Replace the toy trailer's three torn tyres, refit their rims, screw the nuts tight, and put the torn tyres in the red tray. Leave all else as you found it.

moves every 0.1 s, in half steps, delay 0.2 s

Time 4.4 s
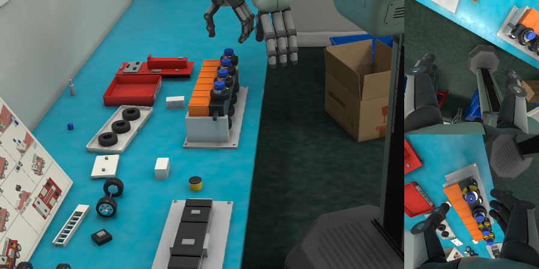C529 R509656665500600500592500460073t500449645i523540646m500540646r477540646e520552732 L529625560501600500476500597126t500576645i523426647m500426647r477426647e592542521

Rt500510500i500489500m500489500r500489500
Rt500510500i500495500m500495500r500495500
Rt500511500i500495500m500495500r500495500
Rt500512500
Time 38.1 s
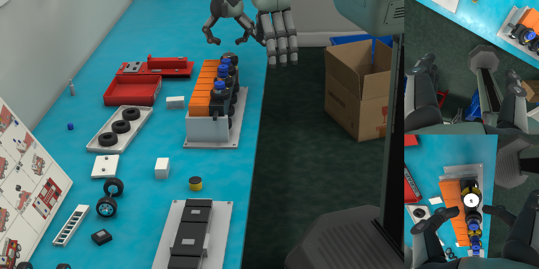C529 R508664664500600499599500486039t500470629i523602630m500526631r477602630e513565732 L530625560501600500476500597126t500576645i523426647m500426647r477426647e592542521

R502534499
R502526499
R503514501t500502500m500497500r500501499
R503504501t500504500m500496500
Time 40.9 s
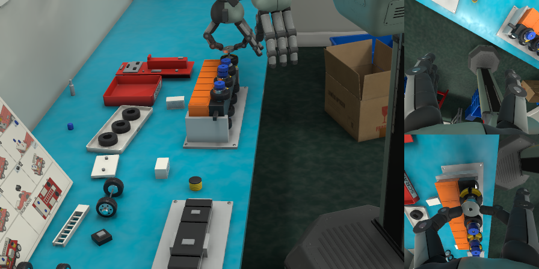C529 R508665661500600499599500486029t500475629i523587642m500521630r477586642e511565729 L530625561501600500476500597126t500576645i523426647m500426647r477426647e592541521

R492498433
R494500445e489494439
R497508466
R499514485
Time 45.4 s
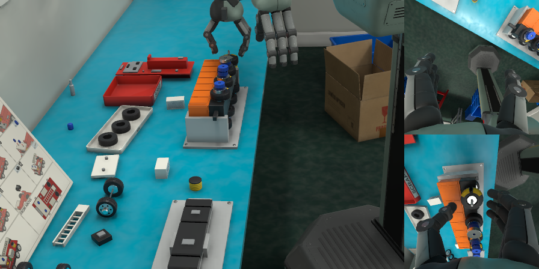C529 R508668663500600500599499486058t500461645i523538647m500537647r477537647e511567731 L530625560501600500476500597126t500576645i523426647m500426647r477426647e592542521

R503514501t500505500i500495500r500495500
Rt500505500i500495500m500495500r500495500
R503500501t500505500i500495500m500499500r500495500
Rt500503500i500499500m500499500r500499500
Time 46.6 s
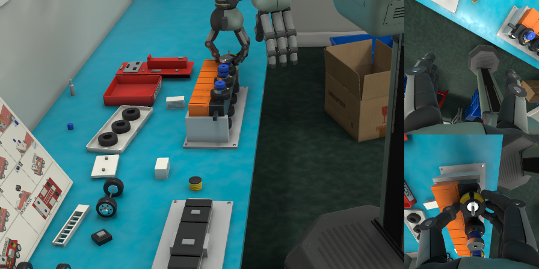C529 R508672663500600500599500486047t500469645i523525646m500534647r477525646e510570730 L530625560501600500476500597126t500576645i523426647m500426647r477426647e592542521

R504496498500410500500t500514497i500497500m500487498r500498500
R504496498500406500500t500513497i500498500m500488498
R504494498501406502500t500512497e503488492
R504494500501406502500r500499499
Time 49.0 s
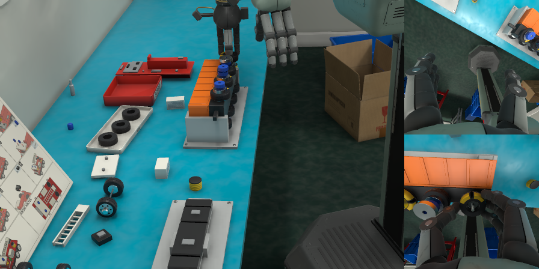C529 R508670663500600500521500598047t500469645i523525645m500534647r477526646e511564728 L530625560501600500476500597126t500576645i523426647m500426647r477426647e592541521

R501494502500592500500e499506503
R501494502500592500500
R501494502500592500500e500502504
R501494502498590501500
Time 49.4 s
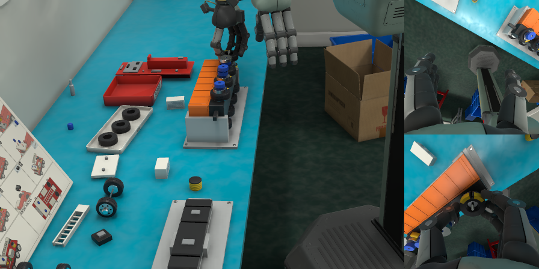C529 R508669663500600500578500563047t500469645i523525645m500534647r477525646e511566729 L530626560501600500476500597126t500576645i523426647m500426647r477426647e592542521

R501494502500590500500
R502494504500592500500e499504503
R502494504500592500500i500498500
R502494504498590501500
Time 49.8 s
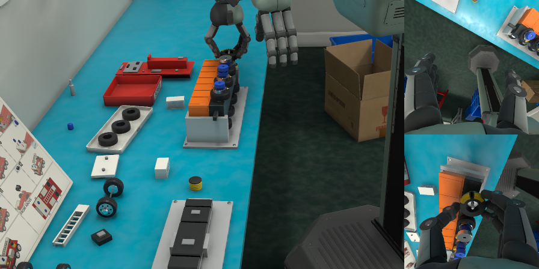C529 R508668663500600500600500499047t500469645i523525645m500534647r477525646e511567730 L530625560501600500476500597126t500576645i523426647m500426647r477426647e592542521

R502496504498590501500e500504504
R504496503499590498500
R503496501499590498500
R503496501500584500500
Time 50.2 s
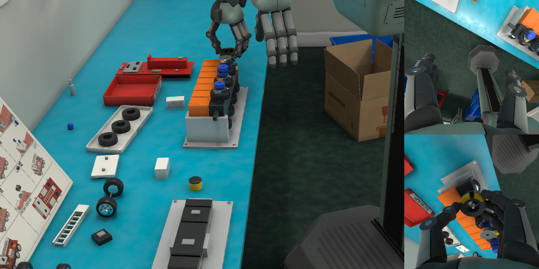C529 R508667664500600500577500436047t500469645i523526646m500534647r477525646e511567732 L530625560501600500476500597126t500576645i523426647m500426647r477426647e592541521

R503496501500554500500
hold
R503498501
hold
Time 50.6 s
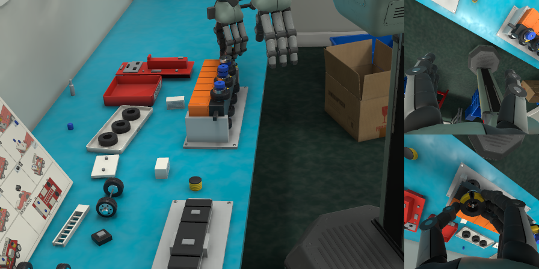C529 R508667664500600500545500411047t500469645i523526646m500534647r477525646e511569732 L530625560501600500476500597126t500576645i523426647m500426647r477426647e592542521

hold
R503484501e506486499
R503470501
R503456501e515468504
R501448502t500509498e523454502
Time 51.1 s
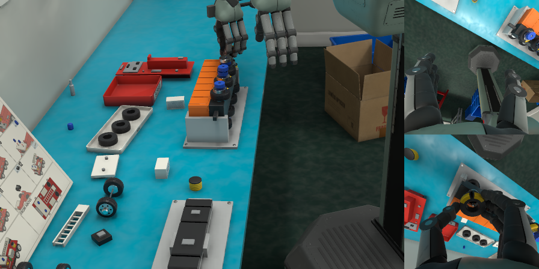C529 R508664664500600500545500411047t500469645i523526646m500534647r477525646e512566733 L529626560501600500476500597126t500576645i523426647m500426647r477426647e592542521

R493456503e521462501
R484472508500498500500e512482503
R464486513500494500500
R446496521500490500500
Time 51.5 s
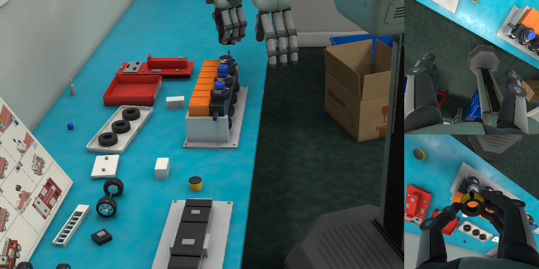C529 R506655664500600500546500411047t500469645i523526646m500534647r477525646e517559734 L530625560501600500476500597126t500576645i523426647m500426647r477426647e592541521

R425500529500486500500
R409498532501482502500
R404498535501482502500
R402498536501480502500e494500487
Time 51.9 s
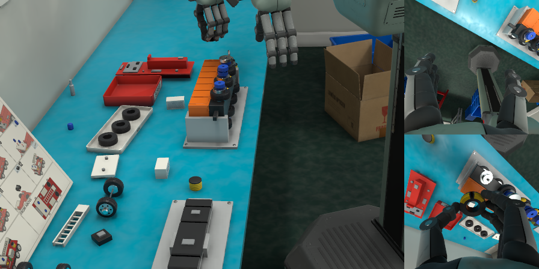C529 R490655670500600500555500416047t500469645i523526646m500534647r477525646e517561736 L529625560501600500476500597126t500576645i523426647m500426647r477426647e592541521

R402500536501478502500e491500480
R404504535501478502500e485504474
R405518534501478502500e475520470
R407532533501478502500
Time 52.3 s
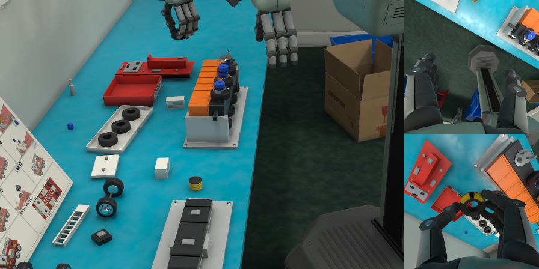C529 R468655678501600500567500426047t500469645i523526646m500534647r477525646e515562732 L530625560501600500476500597126t500576645i523426647m500426647r477426647e592542521

R413546531501478502500
R420554527499480503500
R432558524499482503500e468548462
R443556520501486502500e470558465
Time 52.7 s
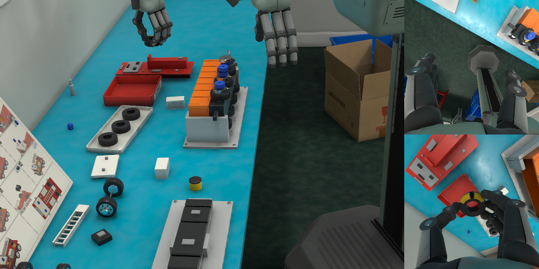C529 R449665685501600500578499438047t500469645i523526646m500534647r477525646e508569725 L529625560501600500476500597126t500576645i523426647m500426647r477426647e592541521

R456548514501490502500e476550467
R468538511501492502500e482540471
R481534507501492502500e487536482
R493534503500492500500e490536489
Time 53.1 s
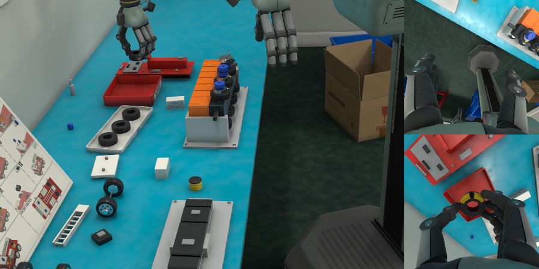C529 R438676689500600500583500445047t500469645i523526646m500534647r477525646e503579718 L529625560501600500476500597126t500576645i523426647m500426647r477426647e592542521

R498528501e495526494
R502518499499498503500e495516494
R503506501499498503500e496510497
hold
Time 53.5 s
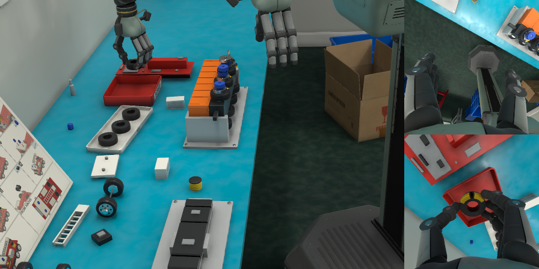C529 R436682689500600500585500448047t500469645i523526646m500534647r477525646e502584717 L529625560501600500476500597126t500576645i523426647m500426647r477426647e592542521

R503498501500500500500
hold
hold
hold
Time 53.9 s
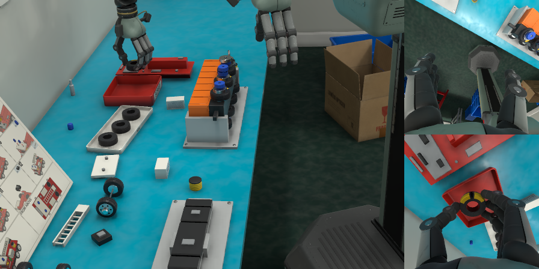C529 R436683689500600500586500449047t500469645i523526646m500534647r477525646e501584718 L530625560501600500476500597126t500576645i523426647m500426647r477426647e592541521

R502512504
R502528504
R501546502e492540488
R500558500e491550491
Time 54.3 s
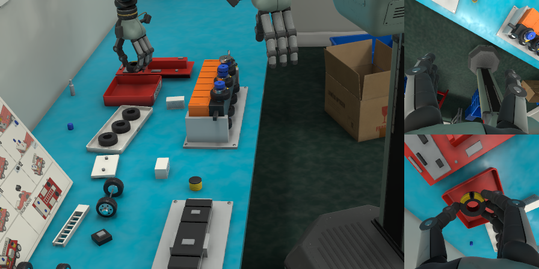C529 R436686690500600500586500449047t500469645i523526646m500534647r477525646e501586717 L530625560501600500476500597126t500576645i523426647m500426647r477426647e592541521

R501558502
R501546502
R503530501
R504518498
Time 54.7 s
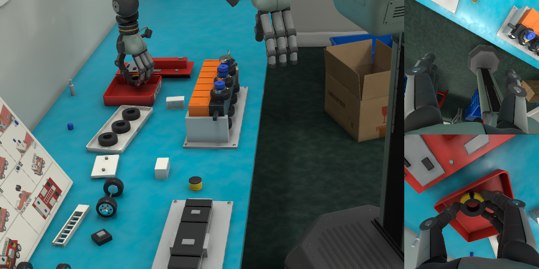C529 R436698690500600500586500449047t500469645i523526646m500534647r477525646e500595716 L529625560501600500476500597126t500576645i523426647m500426647r477426647e592541521

hold
R503500501
hold
hold
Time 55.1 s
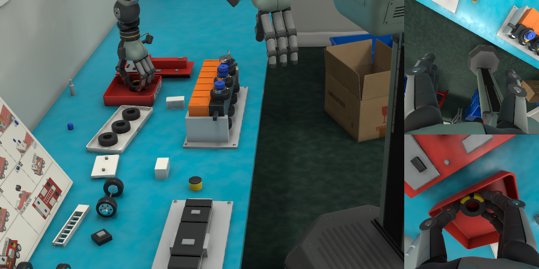C529 R436700690500600500586500449047t500469645i523525646m500534647r477525645e500597716 L530625560501600500476500597126t500576645i523426647m500426647r477426647e592541521

Rt500508499m500491498r500499500
Rt500503500i500499500m500497500
Rt500499500i500501500m500501500r500501500
hold
Rt500499500i500502500m500501500r500501500
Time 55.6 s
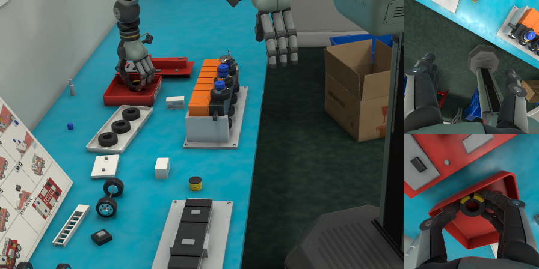C529 R436700690500600500586500449050t500468645i523526646m500535647r477526645e500597716 L530625560501600500476500597126t500576645i523426647m500426647r477426647e592541521

R503498501m500501500r500502500
R503486501t500497500i500503500m500503500r500504500
R503468501t500494500i500508501m500505500r500508501
R503446501t500495500m500504500r500508501
R504430500t500497500m500501500
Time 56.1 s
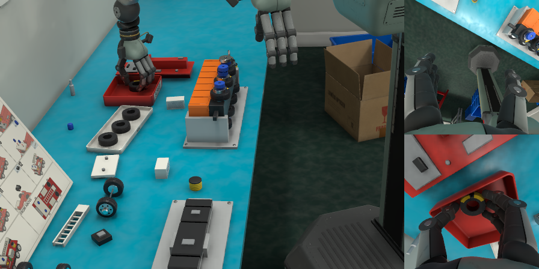C529 R436698690500600500586500449055t500465645i523529646m500538647r477530646e500595716 L529625560501600500476500597126t500576645i523426647m500426647r477426647e592541521

R504424498i500503500m500499500
R504430498m500498500
R503446496500498500500m500497500r500501500
R503462492i500501500
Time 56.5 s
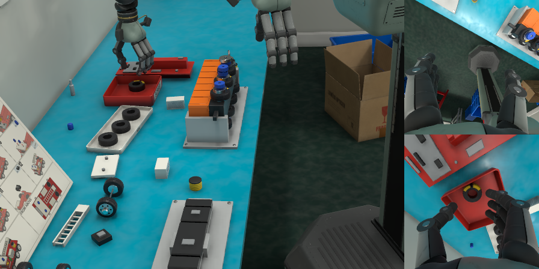C529 R436683690500600500586500449058t500463645i523535647m500539647r477535646e501587719 L530625560501600500476500597126t500576645i523426647m500426647r477426647e592541521

R504480476502496499500
R503492459500494500500
R504498434500490500500
R506498415500488500500
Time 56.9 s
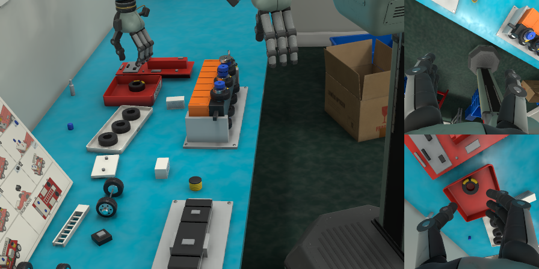C529 R436678685500600500587500451056t500463645i523536647m500537647r477535646e501584716 L530625560501600500476500597126t500576645i523426647m500426647r477426647e592541521

R506498402500486500500
R507500399500486500500e494504412
R507500404500486500500
R506496411500486500500
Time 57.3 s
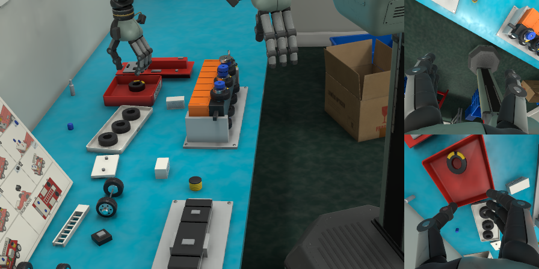C529 R437678664500600500592500460056t500463645i523536647m500537647r477535646e499585700 L530626560501600500476500597126t500576645i523426647m500426647r477426647e592541521

R506498424500488500500
R505498440498490501500
R504500458498494501500
R503508474500496500500
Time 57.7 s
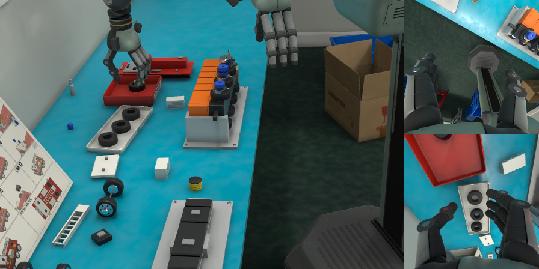C529 R437678647500600500595500469056t500463645i523536647m500537647r477536646e500586685 L530625560501600500476500597126t500576645i523426647m500426647r477426647e592541521

R502528486
R502544495
R503550501
R504546503
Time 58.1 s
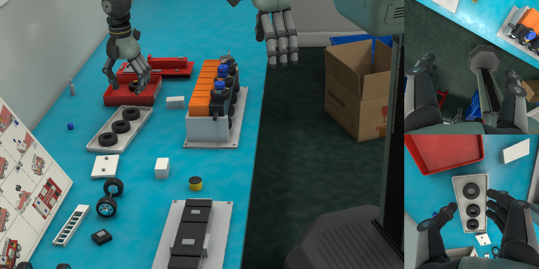C529 R437683643501600500596499471056t500463645i523536647m500537647r477536646e500591679 L530625560501600500476500597126t500576645i523426647m500426647r477426647e592541521

R504532503
R504518503
hold
hold
